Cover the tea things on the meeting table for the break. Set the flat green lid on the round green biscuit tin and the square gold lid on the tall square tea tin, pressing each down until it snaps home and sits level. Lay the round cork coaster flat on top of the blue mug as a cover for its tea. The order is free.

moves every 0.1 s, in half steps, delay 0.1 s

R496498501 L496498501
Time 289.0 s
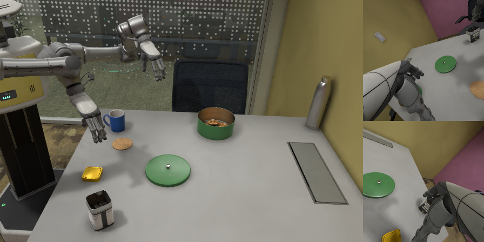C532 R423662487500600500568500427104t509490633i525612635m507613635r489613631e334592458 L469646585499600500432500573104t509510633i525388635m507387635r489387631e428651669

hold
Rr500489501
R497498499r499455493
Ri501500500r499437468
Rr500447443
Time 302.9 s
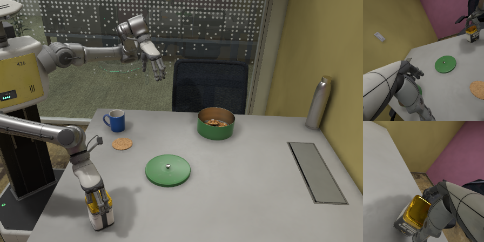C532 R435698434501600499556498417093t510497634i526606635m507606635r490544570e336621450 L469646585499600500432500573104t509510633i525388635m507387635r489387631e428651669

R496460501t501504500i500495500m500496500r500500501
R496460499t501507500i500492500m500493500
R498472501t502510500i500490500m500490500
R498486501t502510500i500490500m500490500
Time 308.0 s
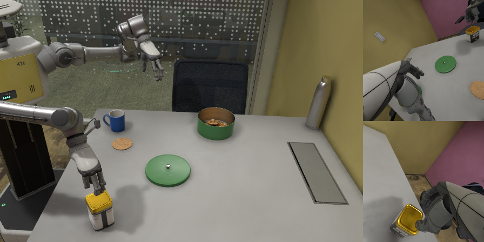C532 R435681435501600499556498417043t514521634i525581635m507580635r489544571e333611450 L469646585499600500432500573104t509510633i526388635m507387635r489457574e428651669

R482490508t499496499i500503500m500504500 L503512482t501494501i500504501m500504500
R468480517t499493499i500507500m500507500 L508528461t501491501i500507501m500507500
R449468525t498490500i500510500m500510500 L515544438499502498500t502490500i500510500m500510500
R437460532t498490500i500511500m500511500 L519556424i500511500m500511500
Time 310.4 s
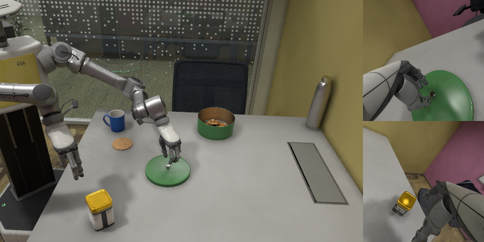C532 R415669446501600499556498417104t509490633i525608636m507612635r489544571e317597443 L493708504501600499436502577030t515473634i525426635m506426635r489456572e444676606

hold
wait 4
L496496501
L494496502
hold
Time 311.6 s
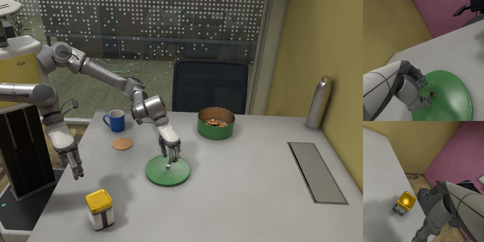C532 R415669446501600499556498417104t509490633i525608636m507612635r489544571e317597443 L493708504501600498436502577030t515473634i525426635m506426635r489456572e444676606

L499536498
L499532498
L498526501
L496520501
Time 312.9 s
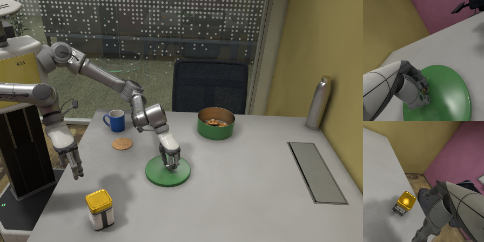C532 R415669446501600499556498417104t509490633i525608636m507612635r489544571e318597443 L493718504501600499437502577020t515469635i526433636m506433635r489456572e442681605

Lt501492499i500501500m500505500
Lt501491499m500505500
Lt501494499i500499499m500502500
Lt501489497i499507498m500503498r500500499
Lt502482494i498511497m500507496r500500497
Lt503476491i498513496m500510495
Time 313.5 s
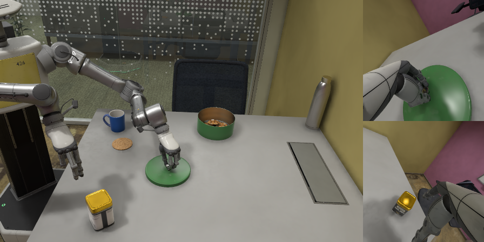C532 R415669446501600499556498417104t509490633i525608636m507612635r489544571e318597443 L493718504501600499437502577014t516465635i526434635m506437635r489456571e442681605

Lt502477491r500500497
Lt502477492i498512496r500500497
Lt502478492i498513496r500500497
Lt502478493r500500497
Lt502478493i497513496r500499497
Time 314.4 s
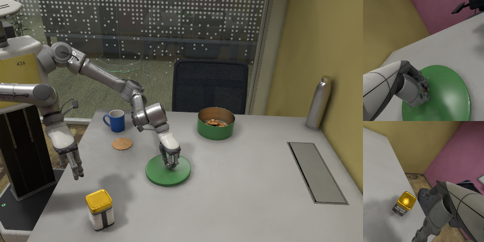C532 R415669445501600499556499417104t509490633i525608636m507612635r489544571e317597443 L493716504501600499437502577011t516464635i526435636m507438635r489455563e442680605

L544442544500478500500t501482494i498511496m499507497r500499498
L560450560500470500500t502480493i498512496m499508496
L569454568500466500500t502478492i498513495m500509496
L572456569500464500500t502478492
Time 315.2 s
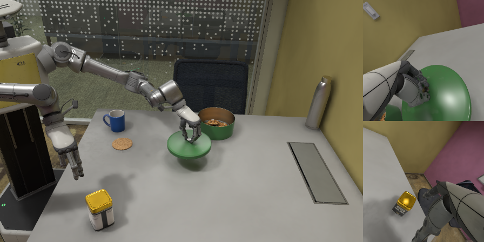C532 R415669445501600499556498417104t509490633i525608636m507612635r489544571e317597443 L518696527501600498411502545011t516464635i527435636m507439634r489454560e447669612

L557462557502470499500t502478492
L541470541501478497500t502478492e510476492
L523482524501486497500t502478492
L508490512t502478492
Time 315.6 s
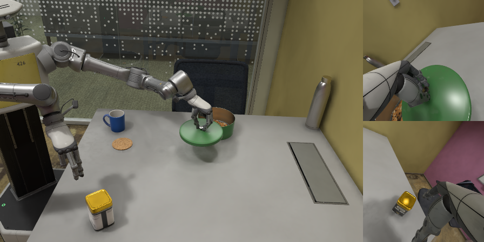C532 R415669446501600499556498417104t509490633i525608636m507612635r489544571e317597443 L530689539501600499403501525011t516464635i527435636m507439634r489454560e449664611

L499494503t502478492
Lt502478492
Lt502478492
Lt502478492
Lt502478492
Lt502478492
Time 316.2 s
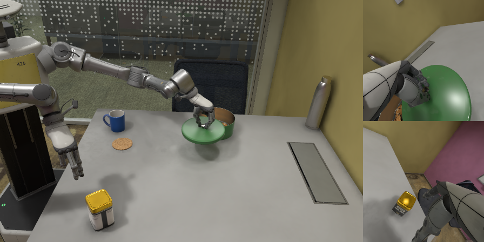C532 R415669446501600499556498417104t509490633i525608636m507612635r489544571e317597443 L532688540502600500403502523011t516464635i527435636m507439634r489454560e449663611

Lt502478492
Lt502478492m499507496
Lt502478492i497513495
Lt502478492
Lt502478492m500507497
Lt502478492
Lt502478492
Lt502478492
L497494503t502478492
L504496520498500501500t502478492
L515498539t502478492
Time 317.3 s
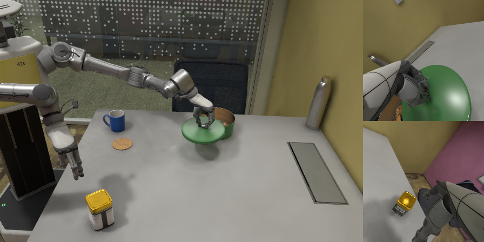C532 R415669445501600499556498417104t509490633i525608636m507612635r489544571e317597443 L532688540502600500403502523011t516464634i527435635m506439634r489454560e449663612

L525498563t502478492
L533498580499500503500t502478492
L537500591t502478492i497514495
L537500593t502478492
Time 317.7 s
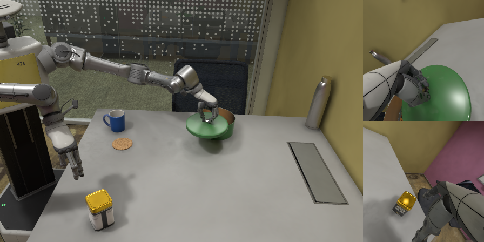C532 R415669446501600499556498417104t509490633i525608636m507612635r489544571e317597443 L538688554500600498403500523011t516464634i527435635m506439634r489454560e449661618

L537500593498500501500t502478492
L537500593t502478492
L537498591499500503500t502478492
L535500587t502478492
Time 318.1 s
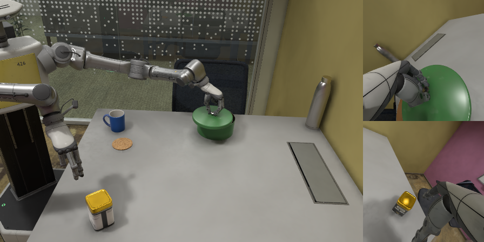C532 R415669446501600499556498417104t509490633i525608636m507612635r489544571e317597443 L547689574499600497403500523010t516464634i527435635m506439634r489454560e448658627

L529502575t502478492
L521508556t502478492
L511516532t502478492i496514495
L502522512t502478492
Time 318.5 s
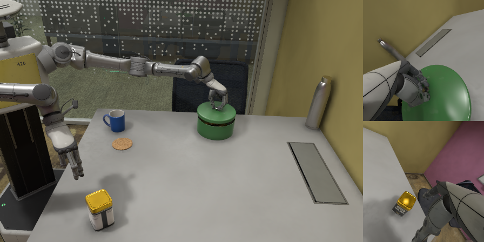C532 R415669446501600499556498417104t509490633i525608636m507612635r489544571e317597443 L553691588498600497403499523010t516464634i527435635m506439634r489454560e448656629

L496516501500500500500t501478492
Lt501478492m500506497
L496496499t501478492
Lt501478492
Lt501478492m500506498
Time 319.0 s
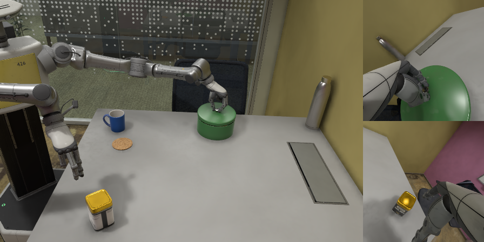C532 R415669446501600499556498417104t509490633i525608636m507612635r489544571e317597443 L553695588498600497403499523011t516464634i526435636m507439634r489454560e448657629

Lt501478492
Lt501478492
Lt501478492
Lt501478492
L497500499498500501500t501478492
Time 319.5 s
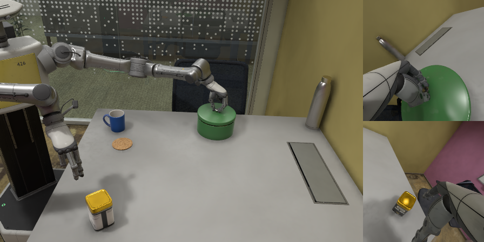C532 R415669446501600499556498417104t509490633i525608636m507612635r489544571e317597443 L553695588498600497403499523011t516464634i526435636m507439635r489454560e448657629

L497506499t501478492
L498508501498498501500t501478492
L496510501t501478492
L496510501t501478492
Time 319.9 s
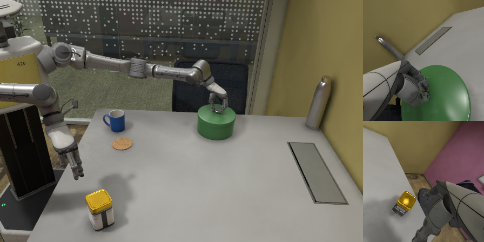C532 R415669446501600499556498417104t509490633i525608636m507612635r489544571e317597443 L553697588497600496403498522011t516464634i526435636m507439635r489454560e448657629

L496510499t501478492
L496510501t501479492
L496510501t501479492
Lt501479492
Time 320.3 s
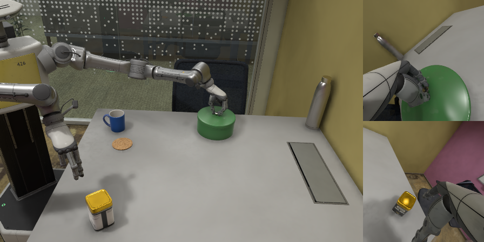C532 R415669446501600499556498417104t509490633i525608636m507612635r489544571e317597443 L553700588497600496403498522011t516464634i526435636m507439635r489454560e448659628

Lt500479492
Lt500478492
Lt500478492
Lt500478492
Lt500478492
L496500499t500484495i498511497m500505498
L496506499t500494498i499504499m500502499
L496514499t500501500i500499500m500499500
L496524501
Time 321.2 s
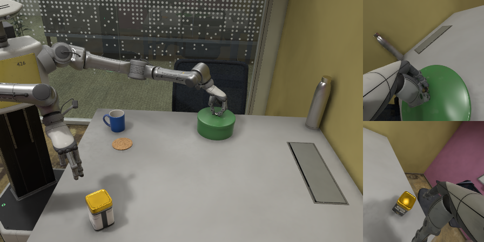C532 R415669446501600499556498417104t509490633i525608636m507612635r489544571e317597443 L553700588498600495402499522011t516464634i526435636m507439635r489454560e447660628

L496530499t500501500i500498500m500499500
L496538499i500498500m500498500
L497546499t499504500i500496500m500496500
L497554499t499508501i500492501m500490501r500501503
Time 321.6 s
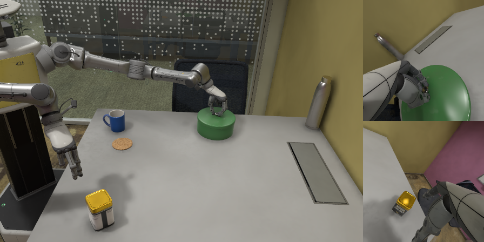C532 R414668446501600499556498417104t509490633i525608636m507612635r489544571e318597443 L553701588498600495402499522013t516465634i526434635m507437634r489454560e448660627

L497560499t498513501i500487501m500485501r500501506
L497562499t497518501i500482501m500480501r500501507e495518497
Lt496522501i500479501m500479501r500501506
Lt496525502i499478501m501481502r500501505
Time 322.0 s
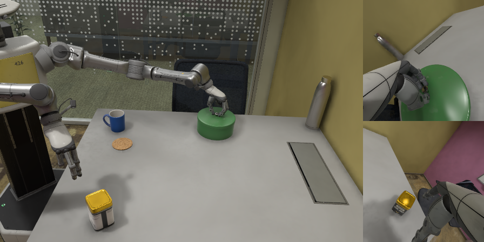C532 R413668445502600499556498417104t509490633i525608636m507612635r489544571e318597443 L553701588499600495403500522019t516465631i525430633m506428633r489455565e448660627

L498558501501500504500t495526503i499477502m501484503r500501504
Lt495528504i500477503m501486504
Lt496522504i501485503m501488504
Lt497514504i502494503m500498504
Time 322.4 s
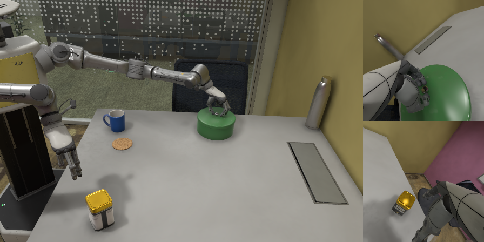C532 R413668445502600499556498417104t509490633i525608636m507612635r489544571e318597443 L553702588500600495403501523029t516467630i524424633m507420632r489456571e448660627

L496562499t498507504i502495503m500497503
L496566499t499501502i501498502m500500502r500500497
Lt499496501i501500501m500502501
Lt499499501i501500501m500502501r500500497
Lt499501501i501499501m500501501r500500497
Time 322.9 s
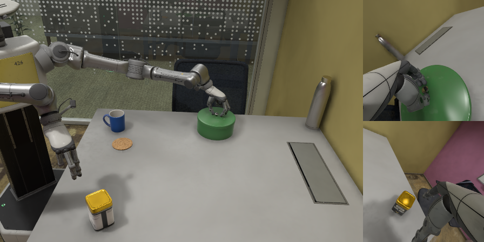C532 R413668445502600499556498417104t509490633i525608636m507612635r489544571e318597443 L553701588500600495402502522029t516467631i524424634m507420633r489456568e448660627

Lt499502501r500500497
L496564499t498503502i501498501m500500502r500500497
L496550499m500499502r500499497
L496530499t498504503i501497502r500499497
L497508499t498505502r500499498
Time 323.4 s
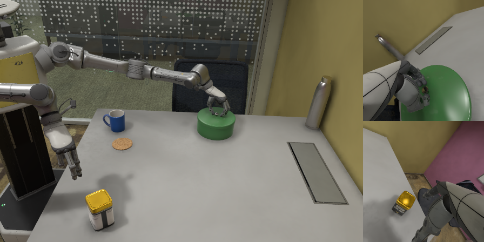C532 R414668445502600499556498417104t509490633i525608636m507612635r489544571e318597443 L553701588500600495402501522029t516467631i524425634m507420633r489456564e448660627

L496486499t499503502r500499500
L494458500i502497501m500499501r500500501
L494434500t499507501i501497500m500500501r500502509
L492434501t499508501i501498500m500500501r500502508
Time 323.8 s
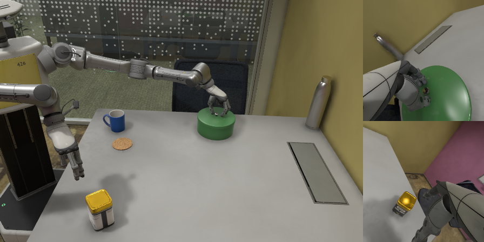C532 R415669445501600499556499417104t509490633i525608636m507612635r489544571e318597443 L554699588497600496403498522033t515471634i525422635m507420635r489455563e448658629

L494454500
L496476501
L498492501
hold
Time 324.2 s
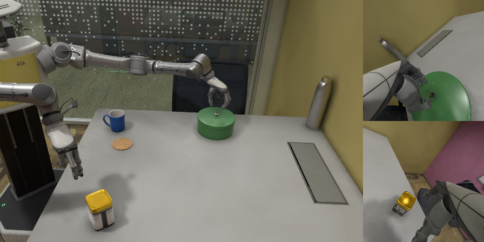C532 R415668446501600499556498417104t509490633i525608636m507612635r489544571e317597443 L553688588497600496403499522041t514478634i526421635m507420636r489457571e449653629

hold
hold
Rt500496499i500510497m500502499r500500501
Rt498487494i500517492m500511494r499501514
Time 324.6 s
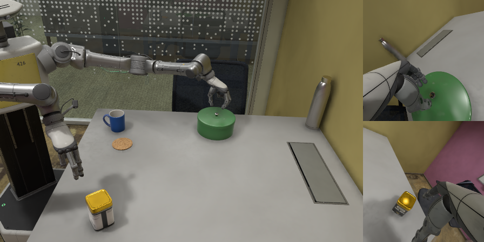C532 R415669446501600499556498417104t509490633i525608636m507612635r489544571e317597443 L553689588497600496403498523042t514478635i526421635m507420636r489457571e449653629

Rt498479489i500527484m500517489r497526542
Rt498477484i500527478m500524482r496574545
Rt499484487m500516486r498589522
Rm500510490r502565497
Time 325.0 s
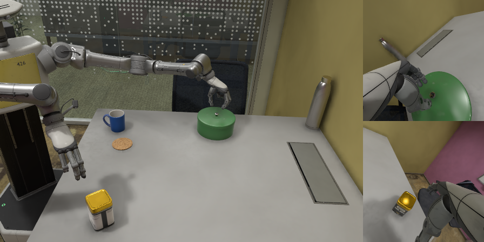C532 R415669446501600499556498417104t506466619i525637618m507634621r486591622e317597443 L553689588497600496403498523042t514478635i526421635m507420636r489457571e449653629

Rm500506494r504527491
Rt500498499r502514492
R497500503500498500500t500502501i500499501m499499502r501504499 L494496500i500499500
R498508520500492500500t501506504i500495505m499496505r500498504 L479488501t499504500i500496500m500496500
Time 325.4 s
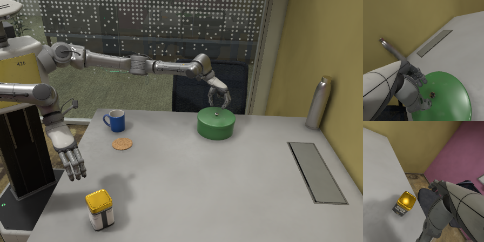C532 R415669446501600499557498418104t506462615i525642612m507642613r489640611e317597443 L553689588497600496403498523042t514478635i526421635m507420636r489457571e449653629

R503518541500484500500m500495505r500496504 L463478504t499507500i500492500m500493500
R508530567500476500500i500495505m500495505r500496504 L443468506t498510499i500490500m500490499
R511538585500468500500t500502501i500495504m500496503 L429460507t498511499i500489500m500489500
R512542593500464500500t500504503i500498501m500499501r500498502 L423458504t498511499i500489500m500489500
